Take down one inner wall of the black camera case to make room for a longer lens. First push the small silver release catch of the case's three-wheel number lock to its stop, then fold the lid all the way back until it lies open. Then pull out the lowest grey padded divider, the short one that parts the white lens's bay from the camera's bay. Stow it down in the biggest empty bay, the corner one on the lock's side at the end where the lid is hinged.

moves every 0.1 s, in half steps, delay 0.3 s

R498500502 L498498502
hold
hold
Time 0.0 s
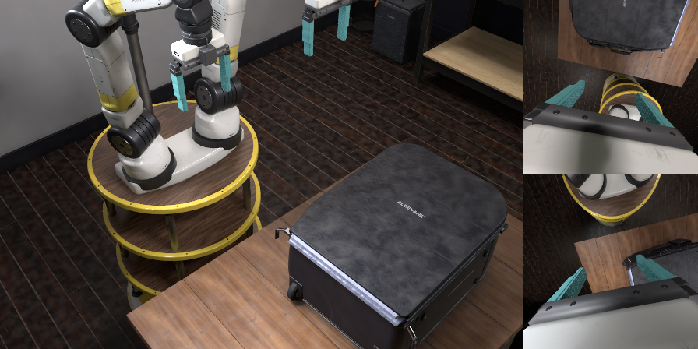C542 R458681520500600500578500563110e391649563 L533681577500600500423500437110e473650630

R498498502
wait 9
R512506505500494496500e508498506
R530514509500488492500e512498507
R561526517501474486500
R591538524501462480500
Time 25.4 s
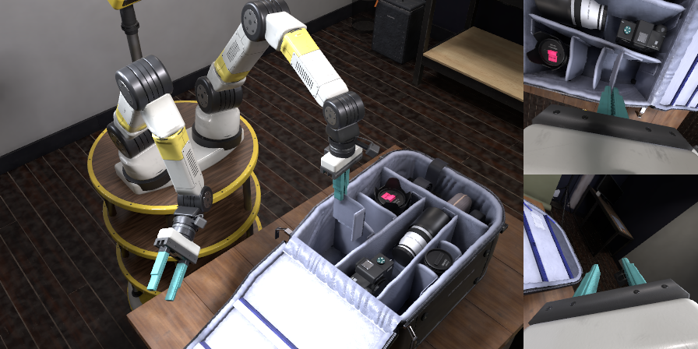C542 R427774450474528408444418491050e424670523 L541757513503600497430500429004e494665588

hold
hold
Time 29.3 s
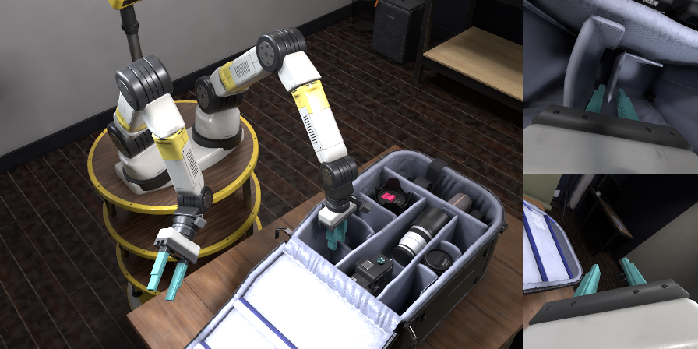C542 R427774450474528408444418491050e424670523 L541803512503600497430500429028e503680574

L498440502
L498424502
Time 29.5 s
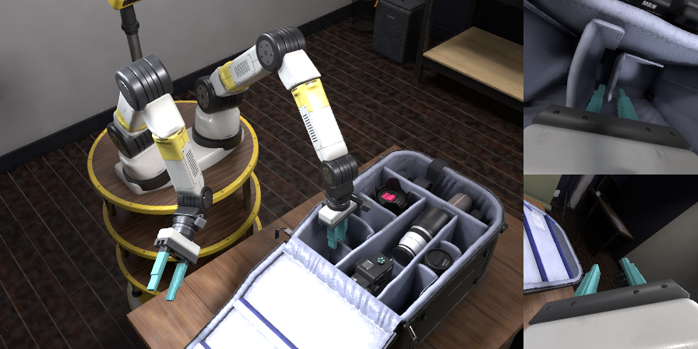C542 R427774450474528408444418491050e424670523 L541801512503600497430500429028e503678575

L498408502
L500398502
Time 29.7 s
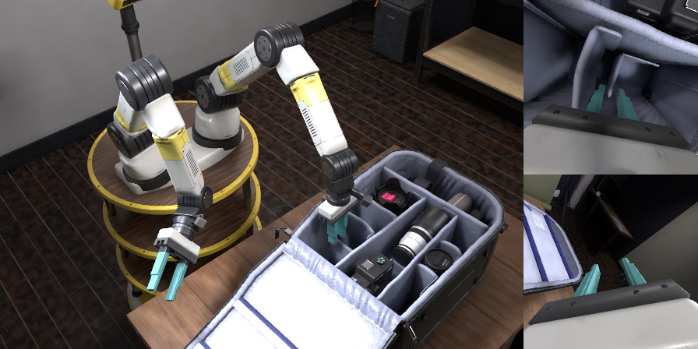C542 R427774450474528408444418491050e424670523 L541794512503600497430500429028e501675577

L500394502500500500540
L500392502500500500540
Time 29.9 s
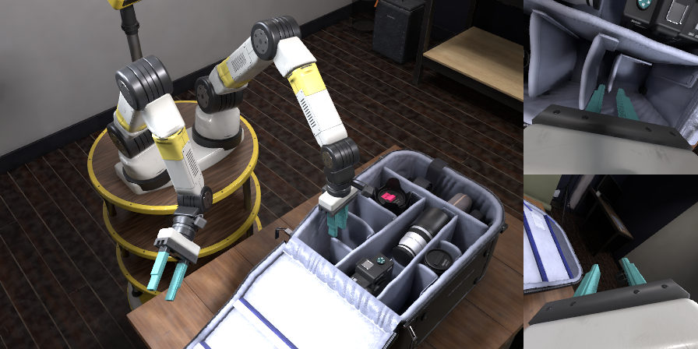C542 R427774450474528408444418491050e424670523 L541787512503600497430500429028e500674579

L500394502500500500540
L498400502502500500540
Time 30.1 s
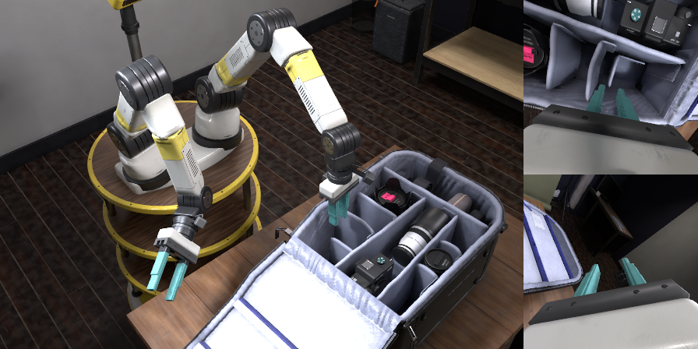C542 R427774450474528408444418491050e424670523 L541772512503600497430500429028e497668584

L498416502502500500540
L500442502500500500540
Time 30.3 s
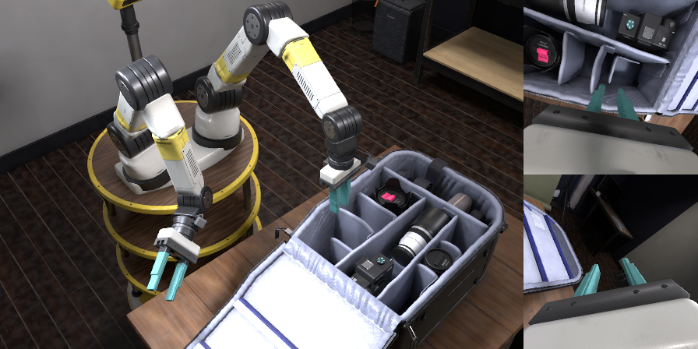C542 R427774450474528408444418491050e424670523 L541760513503600497430500429028e494666587

L500468502500500500540
L500486502500500500540
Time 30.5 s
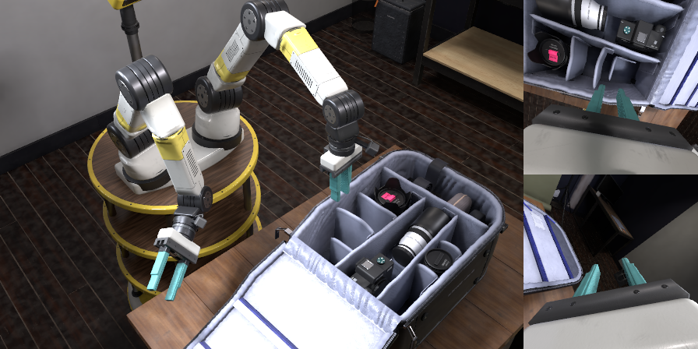C542 R427774450474528408444418491050e424670523 L540753512503600497430500429028e494665588

L498498502500500500540
L500500502500500500540
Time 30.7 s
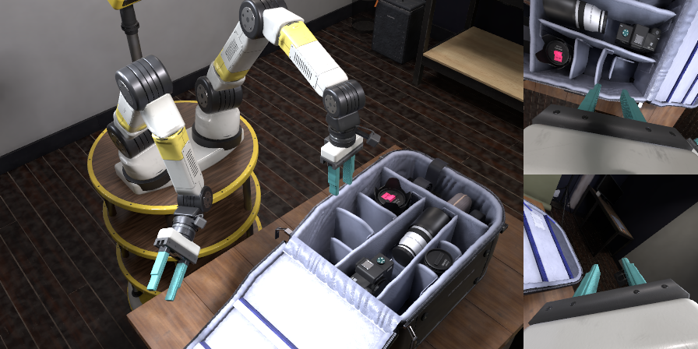C542 R427774450474528408444418491050e424670523 L541747513503600497430500429055e493664589

L500498502500500500540
L500498502500498500540
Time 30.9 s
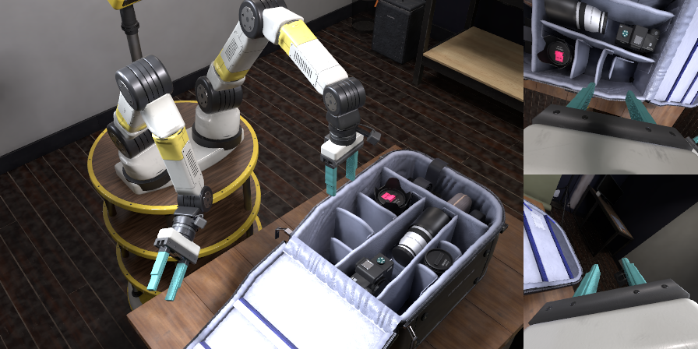C542 R427774450474528408444418491050e424670523 L541747512503600497430500429068e493664589

L498500502500500500519
hold
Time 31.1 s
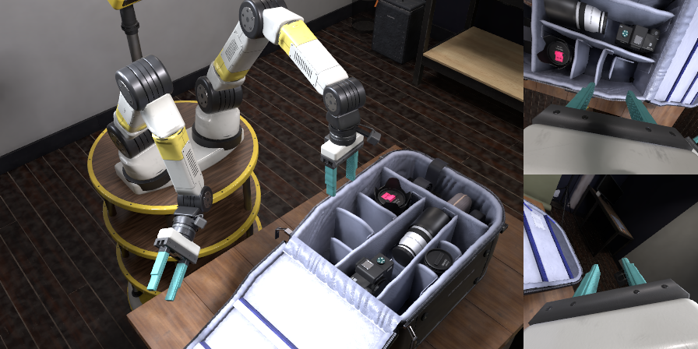C542 R427774450474528408444418491050e424670523 L541747512503600497430500429091e493664589

hold
hold
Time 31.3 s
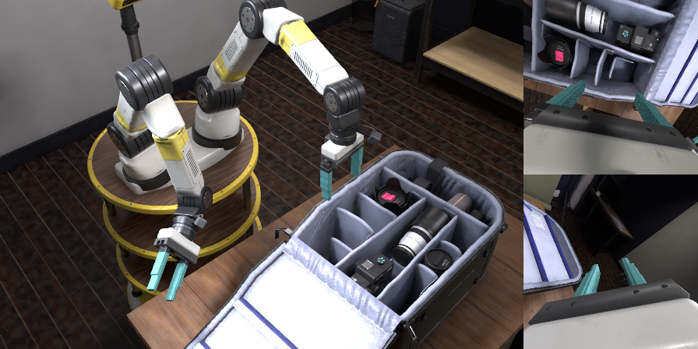C542 R427774450474528408444418491050e424670523 L541747512503600497430500429108e493664589

hold
hold
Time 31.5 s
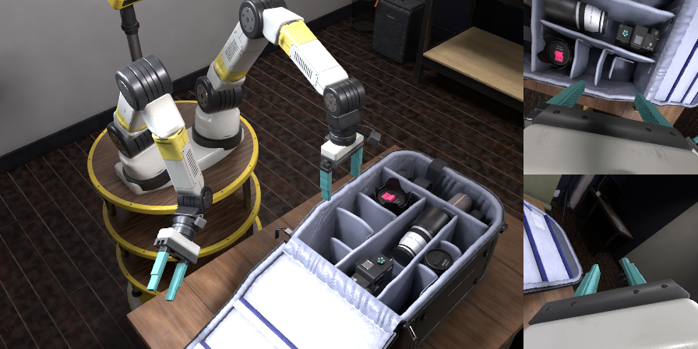C542 R427774450474528408444418491050e424670523 L541747512503600497430500429108e493664589

hold
hold
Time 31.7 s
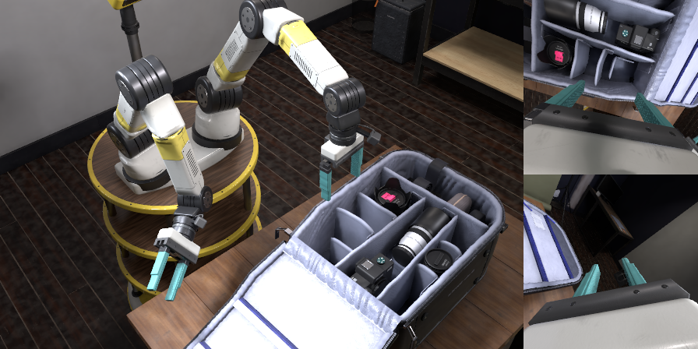C542 R427774450474528408444418491050e424670523 L541747512503600497430500429110e493664589

hold
hold
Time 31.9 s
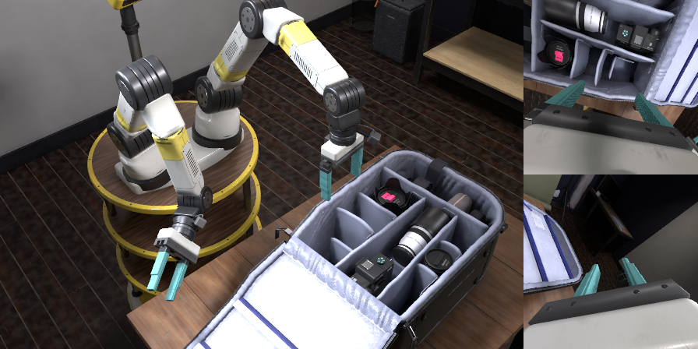C542 R427774450474528408444418491050e424670523 L541747512503600497430500429110e493664589

hold
hold
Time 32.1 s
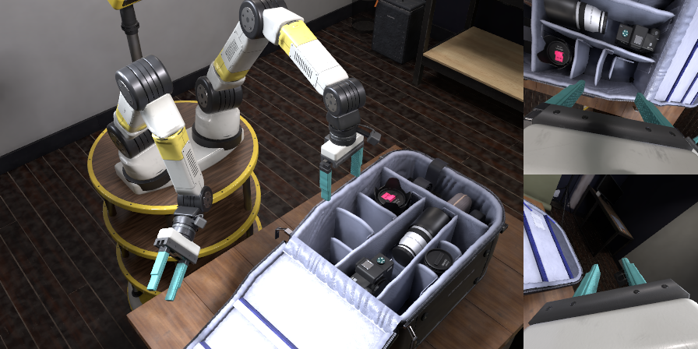C542 R427774450474528408444418491050e424670523 L541747512503600497430500429110e493664589

hold
hold
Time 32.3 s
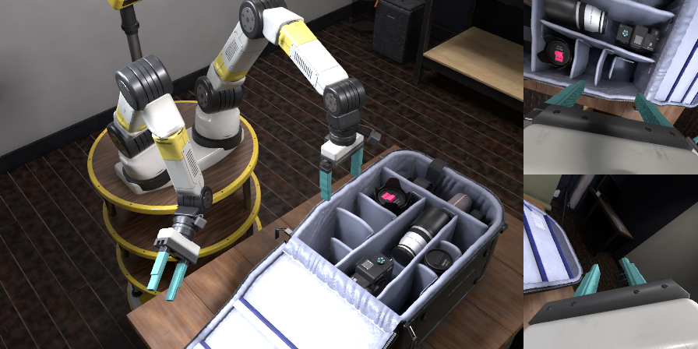C542 R427774450474528408444418491050e424670523 L541747512503600497430500429110e493664589

hold
hold
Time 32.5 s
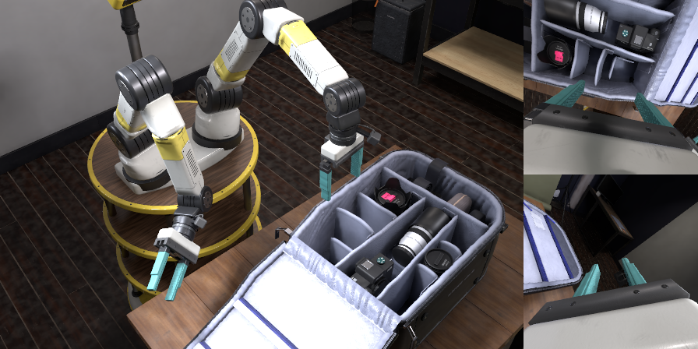C542 R427774450474528408444418491050e424670523 L541747512503600497430500429110e493664589

done
